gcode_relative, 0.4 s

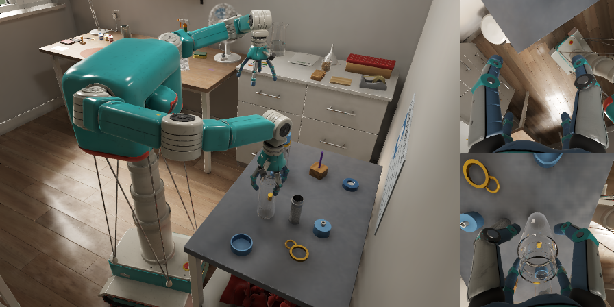R 536 -171 132, 0 -1 -100, -57 82 0, 72, tips 0 -43 123, 42 0 123, 0 42 123, -42 0 123. L 410 271 300, 0 0 -100, 0 -100 0, 126, tips 0 73 123, 73 0 123, 0 -73 123, -73 0 123. Base. Camera 594 -971 810, -18 79 -58, 97 23 1

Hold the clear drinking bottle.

T1 G91 G1 X-0.1 Y0.0 Z-8.2 A0.0 B0.0 C0.0 S72.7
